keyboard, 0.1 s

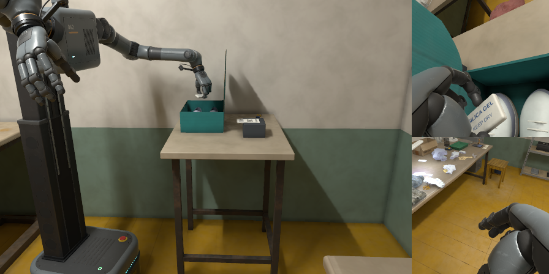R -304 104 703, 48 87 10, 2 10 -99, 96, tips 17 -13 122, 29 106 123, 6 107 125, -18 107 121. L -22 345 1782, 1 98 19, -54 -16 83, 20, tips 17 -21 108, 26 -71 109, 6 -44 66, -13 -42 58. Base. Camera 1318, 0 31 95, 100 1 0

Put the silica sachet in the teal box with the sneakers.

L> d1 f7 s10 e3 j2 x15
